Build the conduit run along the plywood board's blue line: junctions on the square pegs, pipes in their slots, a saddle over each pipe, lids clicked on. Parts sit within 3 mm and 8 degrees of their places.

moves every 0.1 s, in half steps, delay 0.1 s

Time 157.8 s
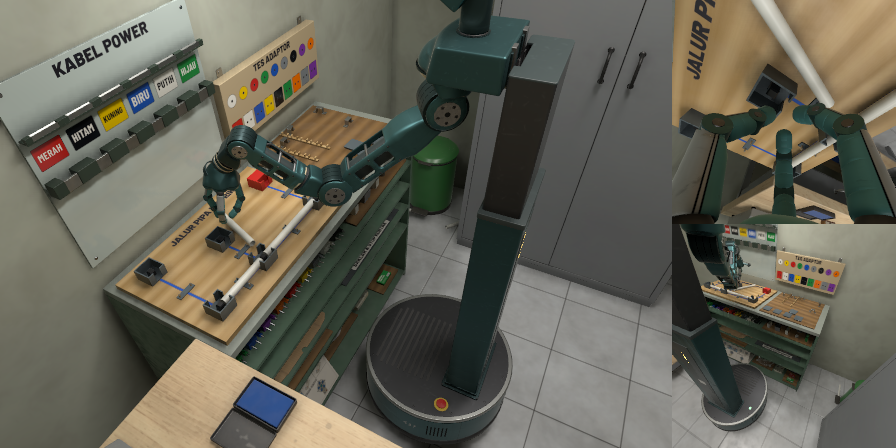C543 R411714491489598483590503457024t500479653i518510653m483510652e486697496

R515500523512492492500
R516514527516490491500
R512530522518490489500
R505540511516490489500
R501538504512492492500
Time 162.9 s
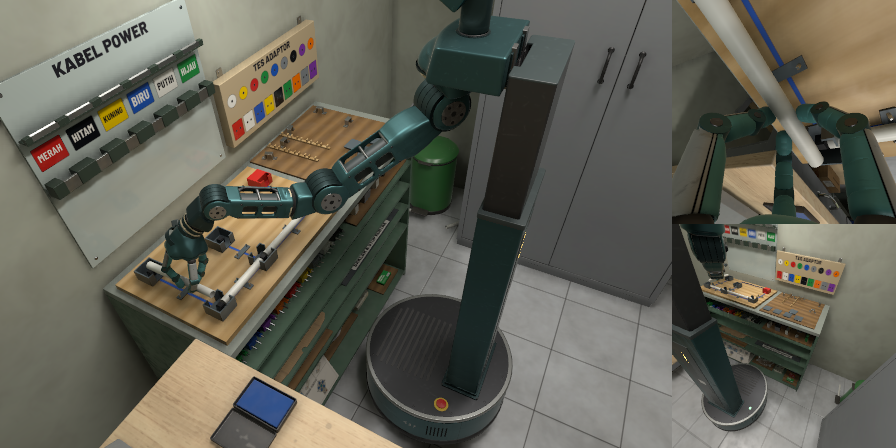C543 R396723439485596475599515498023t500482651i520511653m484509650e482684476

hold
R502504499501500502500
R504508499503498503500
R504512499
R502512499
R500512500
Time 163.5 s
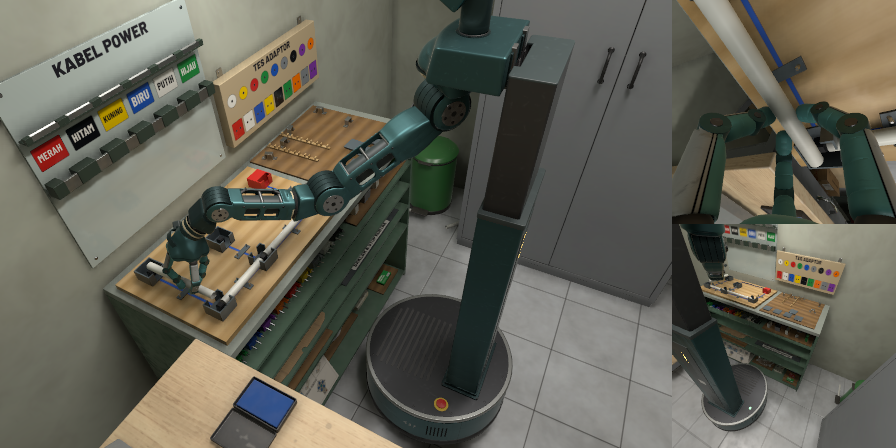C543 R396725439484596476599517499023t500482651i520511653m484509650e483686475

R500512500
R500512500
R500512500
R500510500
R501510502
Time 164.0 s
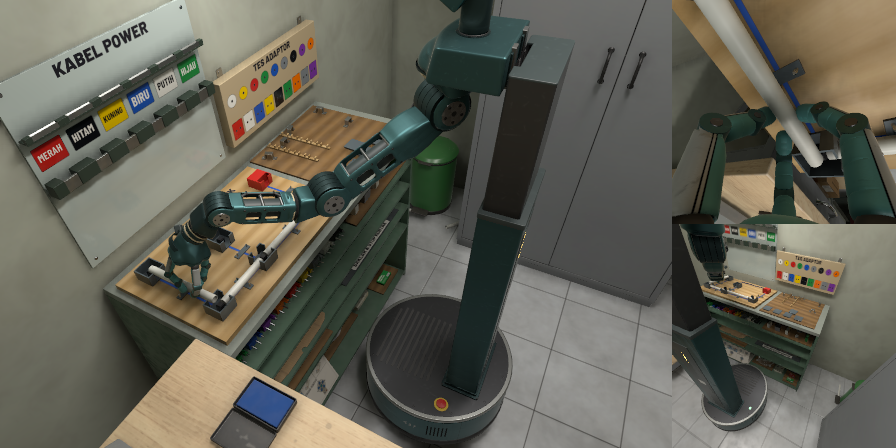C543 R396728439484596476599517499023t500482651i520511653m484509650e484687476

R501510502
R500512500
R500512500
R500512500
R500510500
